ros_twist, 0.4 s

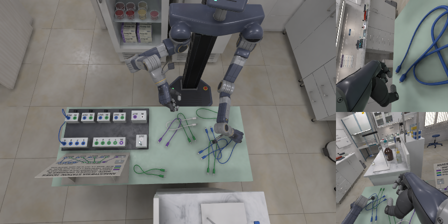R 505 -235 1161, 20 74 -65, 97 -26 0, 17, tips 17 25 107, 17 69 108, 6 44 74, -10 40 66, -22 39 60. L 584 184 787, -40 39 -83, -69 -72 0, 11, tips 17 -28 106, 18 -65 108, 6 -43 74, -10 -40 66, -21 -39 60. Base. Camera 852 -339 1963, -36 5 -93, 3 100 4

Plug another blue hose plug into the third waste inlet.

right_twist: {linear: {x: 0.000, y: 0.000, z: 0.000}, angular: {x: 0.00, y: 0.00, z: 0.00}}
right_gripper: {position: 0.016}
right_thumb: {thumb_x: 0.000, thumb_y: 0.000, thumb_z: 0.000}
right_index: {index_x: 0.000, index_y: 0.000, index_z: 0.000}
right_middle: {middle_x: 0.000, middle_y: 0.000, middle_z: 0.000}
right_ring: {ring_x: 0.000, ring_y: 0.000, ring_z: 0.000}
right_little: {little_x: 0.000, little_y: 0.000, little_z: 0.000}
left_twist: {linear: {x: 0.008, y: -0.008, z: -0.079}, angular: {x: 0.00, y: 0.00, z: 0.05}}
left_gripper: {position: 0.011}
left_thumb: {thumb_x: 0.000, thumb_y: 0.000, thumb_z: 0.000}
left_index: {index_x: 0.000, index_y: 0.000, index_z: 0.000}
left_middle: {middle_x: 0.000, middle_y: 0.000, middle_z: 0.000}
left_ring: {ring_x: 0.000, ring_y: 0.000, ring_z: 0.000}
left_little: {little_x: 0.000, little_y: 0.000, little_z: 0.000}
cmd_vel: {linear: {x: 0.000, y: 0.000}, angular: {z: 0.000}}
